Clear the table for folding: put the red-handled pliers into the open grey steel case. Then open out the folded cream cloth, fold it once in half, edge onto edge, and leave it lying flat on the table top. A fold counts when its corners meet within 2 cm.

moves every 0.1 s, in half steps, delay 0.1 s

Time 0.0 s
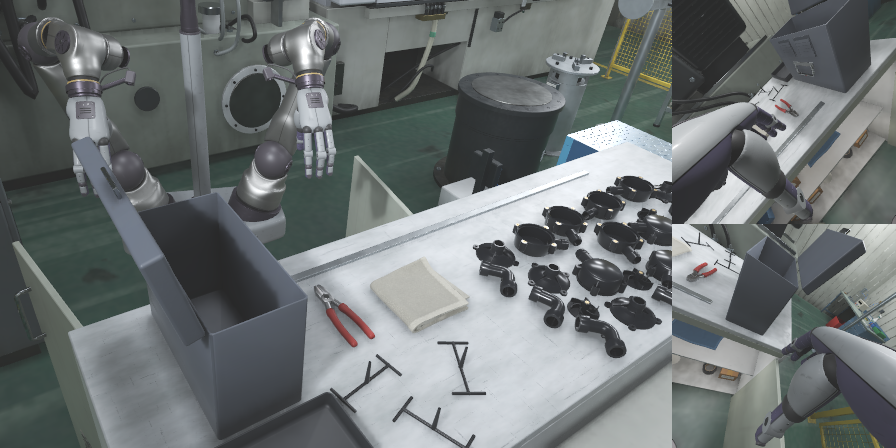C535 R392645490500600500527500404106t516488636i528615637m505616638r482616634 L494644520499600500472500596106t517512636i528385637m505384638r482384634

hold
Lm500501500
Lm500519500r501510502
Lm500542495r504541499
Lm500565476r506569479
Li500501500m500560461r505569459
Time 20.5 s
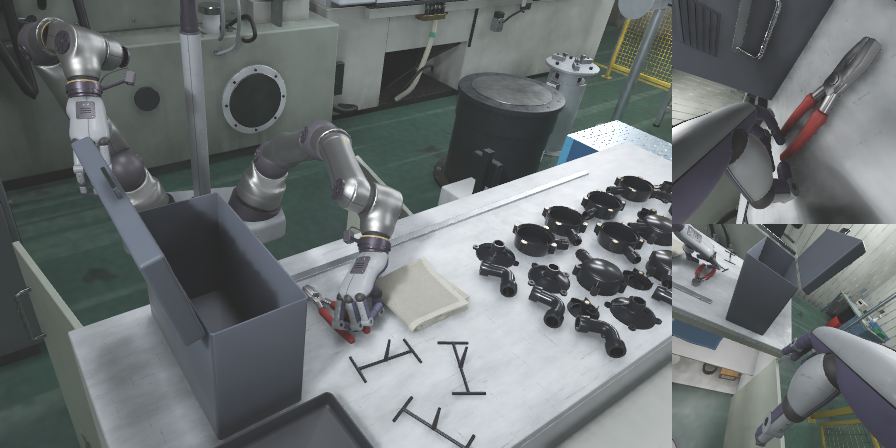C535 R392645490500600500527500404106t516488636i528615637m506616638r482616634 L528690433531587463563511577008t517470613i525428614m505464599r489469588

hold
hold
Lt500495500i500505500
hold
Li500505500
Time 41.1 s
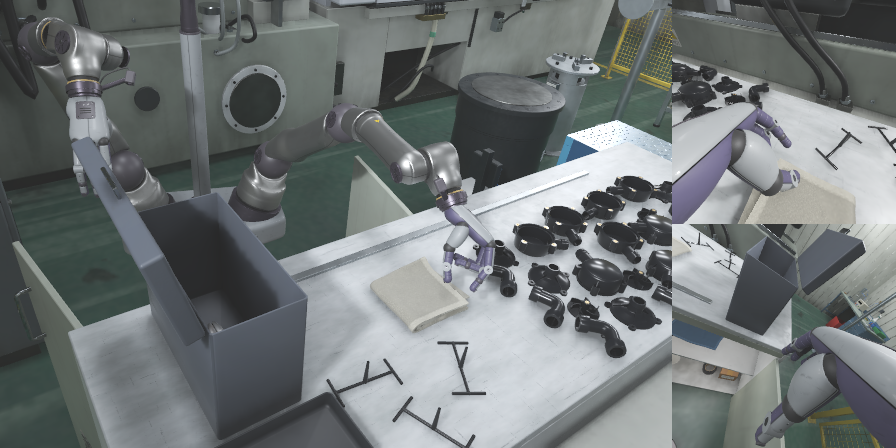C535 R392645490500600500527500404106t516488636i528615637m505616638r482616634 L575672454474577442405490530015t517475637i525423638m506464598r489470588

L501510496
L505522491498500499500
L509536489
L509540489502500501500
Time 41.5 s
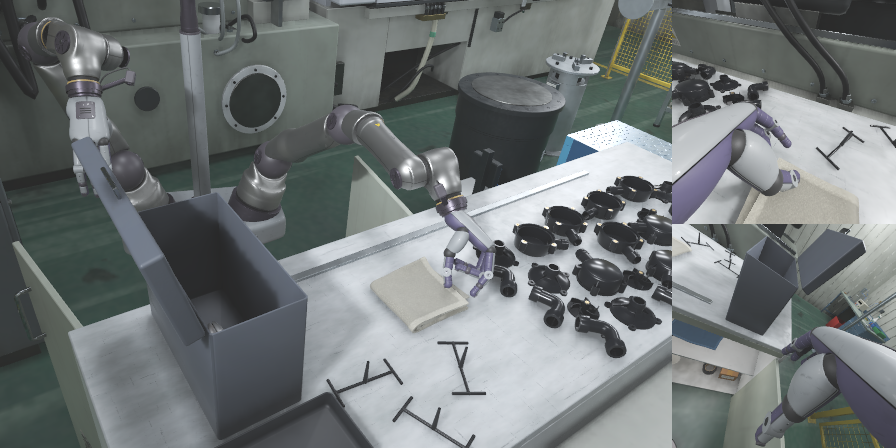C535 R392645490500600500527500404106t516488636i528615637m505616638r482616634 L576677452474577442405491530015t517475637i525423638m506464598r489470588

L506538492
L502532497502500501500
L500522500502500501500
L500514500503500502500
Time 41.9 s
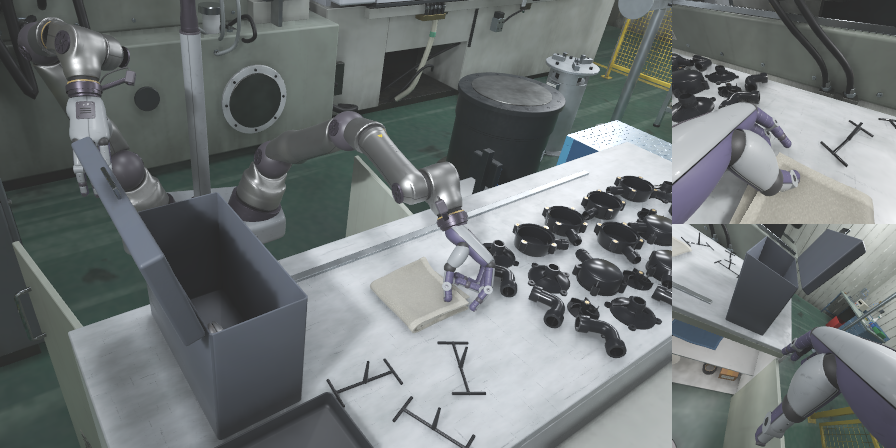C535 R392645490500600500527500404106t516488636i528615637m505616638r482616634 L577684451473578443405489530015t517475637i525423638m505464598r489470588

L500506500
hold
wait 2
Lt499494500i499506500
hold
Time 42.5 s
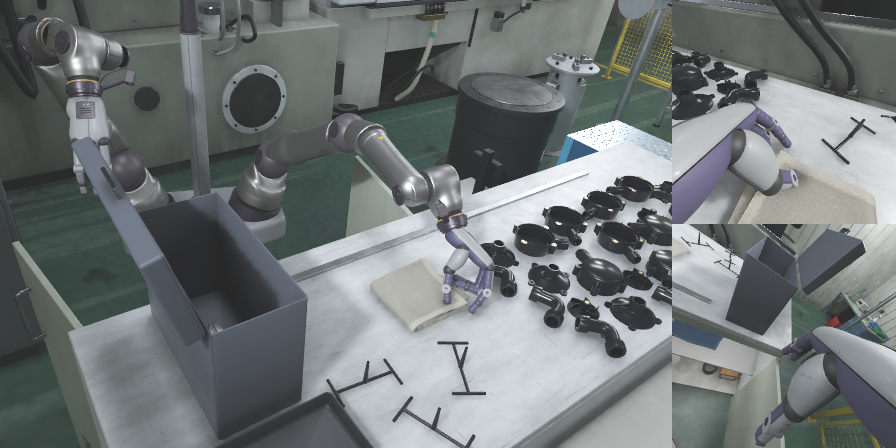C535 R392645490500600500527500404106t516488636i528615637m506616638r482616634 L577685451473578444405488530015t517475637i525423638m505464598r489470588

Lt499494500i499506500
Lt499494500i499506500
Lt499494500i499506500
Lt499494499i499506499
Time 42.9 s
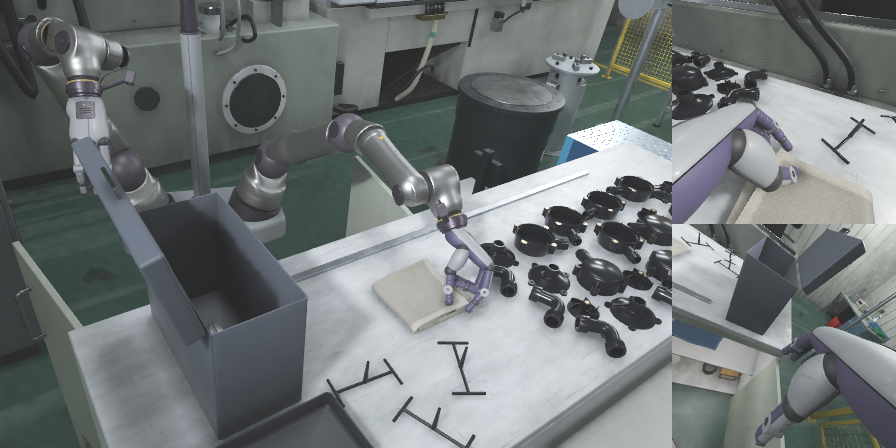C535 R392645490500600500527500404106t516488636i528615637m505616638r482616634 L577685451473578444405488530005t517469638i524431639m506464598r489470588

Lt499493499i499507499
Lt499493500
Lt499495500i499504500
Lt499494499i499504500
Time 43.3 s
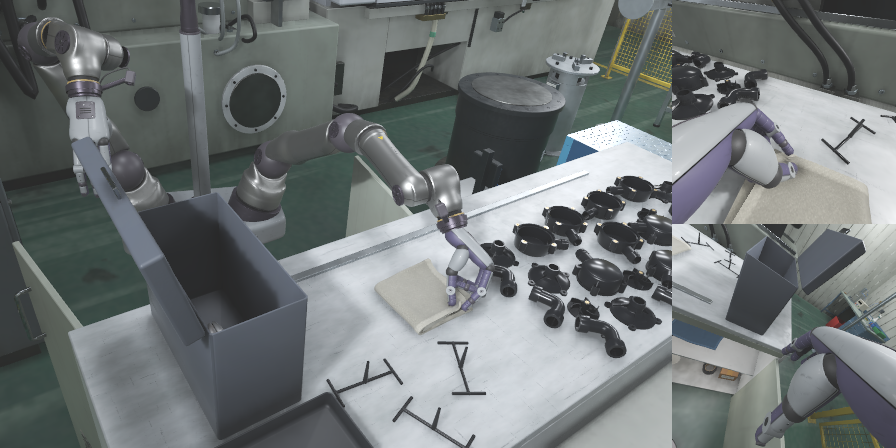C535 R392645490500600500527500404106t516488636i528615637m505616638r482616634 L577685451473578444405488530000t517463638i523439638m506464599r489470588

Lt499492499i500504500
Li500504500
Lt499493499i500504500
Lt499491499i500505499
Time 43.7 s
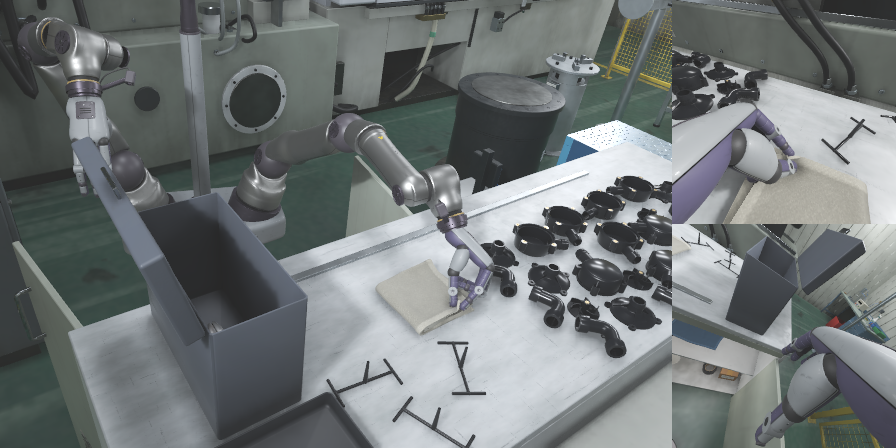C535 R392645490500600500527500404106t516488636i528615637m506616638r482616634 L577684451473578444405488530000t518461638i523442638m505463599r489470588

Lt499495498i500506498
Lt499491497
Lt499486496i499512496m500502495r500501496
Lt500481494i499516494m500502495r500502495
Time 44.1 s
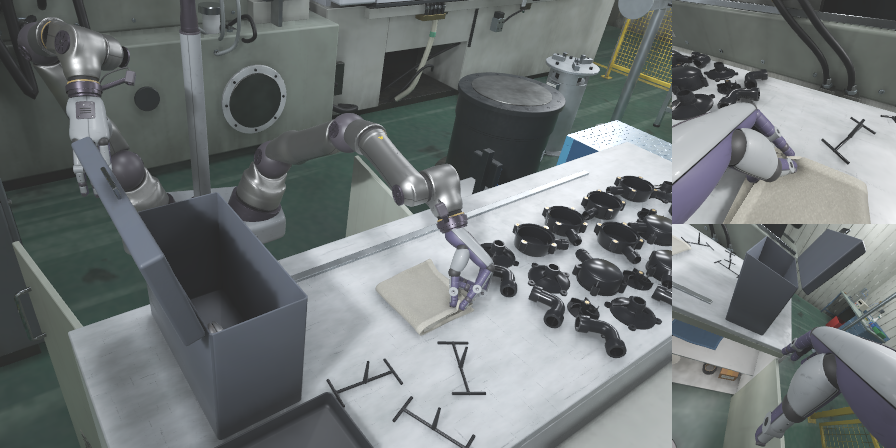C535 R392645490500600500527500404106t516488636i528615637m505616638r482616634 L577684451473578444405488530000t518461638i523443638m506464599r489470588

Lt500480494m500502495r500501495
Li499516493m500502495r500501495
Lm500502495r500501495
Lm500502495r500501495
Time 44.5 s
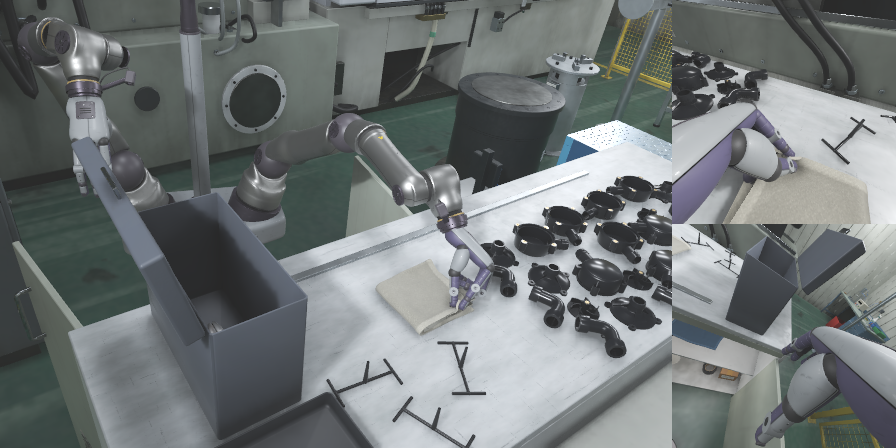C535 R392645490500600500527500404106t516488636i528615637m506616638r482616634 L577684451473578444405488530000t518460638i523443639m506465595r489472580

Lm500502495r500501495
L501498498m500502495r500501495
L500492500498500499500m500502495r500501495
L497482500497500498500m500502495r500500496
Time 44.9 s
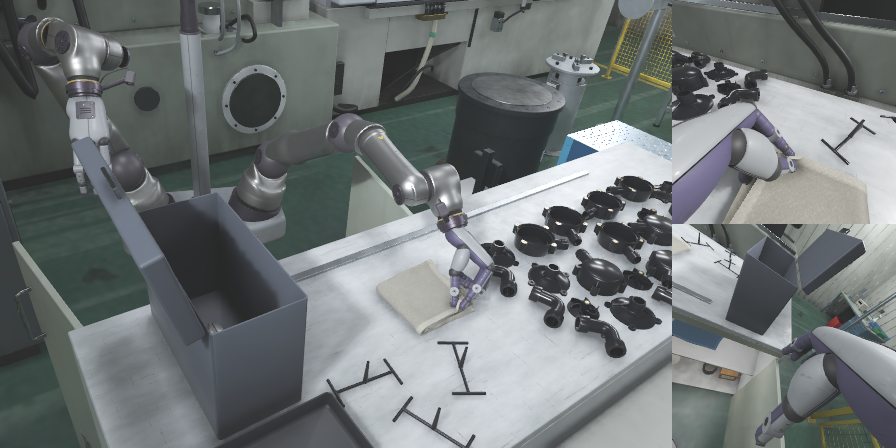C535 R392645490500600500527500404106t516488636i528615637m505616638r482616634 L577684451473578444405489530000t518460638i523443639m505466592r489473574

L493468499m500502495r500500497
L491464498m500502495r500499497
L492468497503500500500m500501495
L494480498m500501495
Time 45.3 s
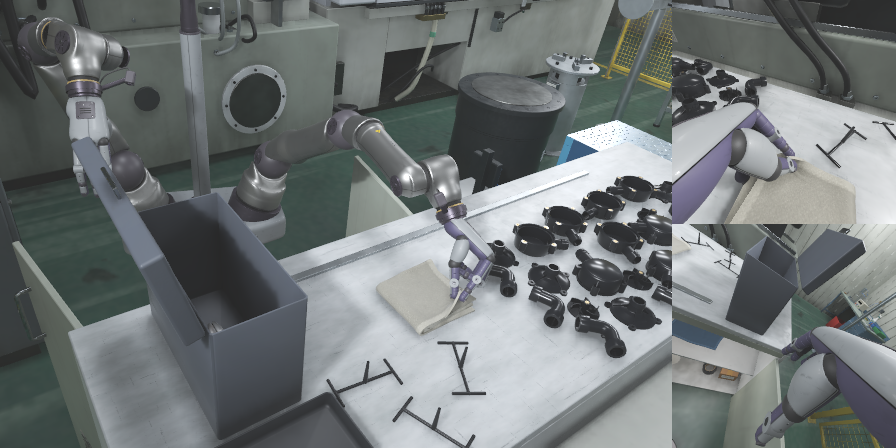C535 R392645490500600500527500404106t516488636i528615637m505616638r482616634 L575677451473578444405489530000t518460638i523443639m505467589r489472570

L496492499502500501500m500501495
Lm500501495
Lm500501495
Lm500501495
L498498499498504496500m500501495
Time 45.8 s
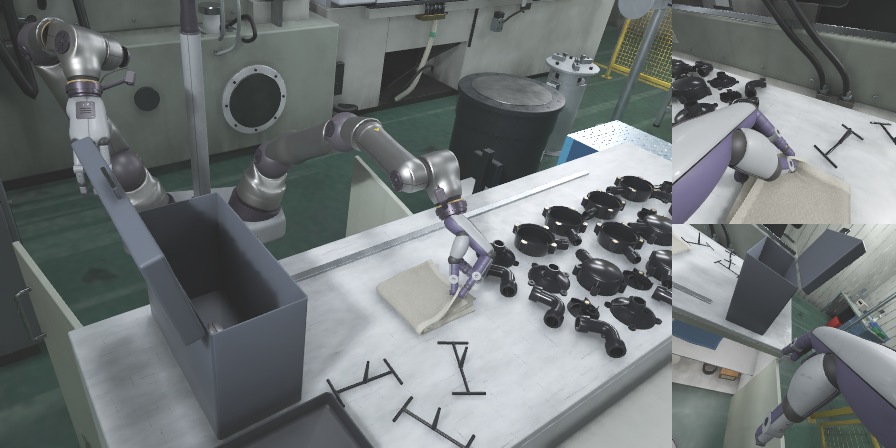C535 R392645490500600500527500404106t516488636i528615637m505616638r482616634 L575676451473578444405489530000t518460638i523443639m505468585r489472570

L497494498499508489500
L495488493502514478500m500500496
L491480488505522468500m500500496
L488476486507528462500
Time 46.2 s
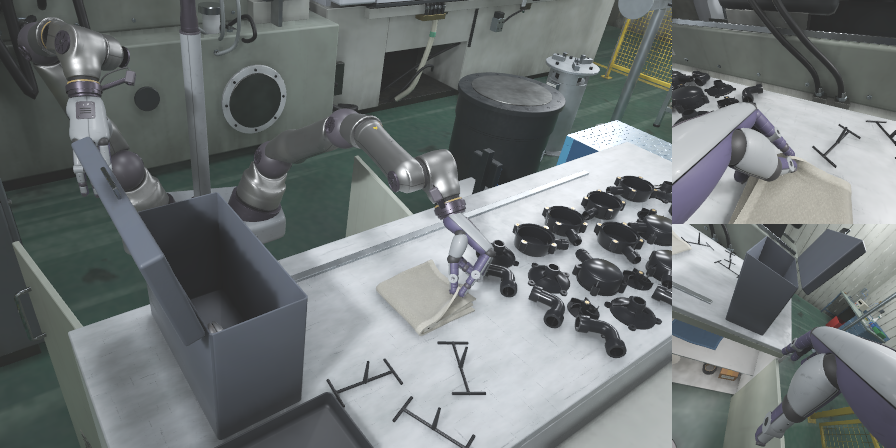C535 R392645490500600500527500404106t516488636i528615637m505616638r482616634 L574674450478582447407500538000t518459638i523443639m505468582r489472570

L488474486508530458500m500500496
L490472484508532458500
L488472486509532459500
L487474484509532459500
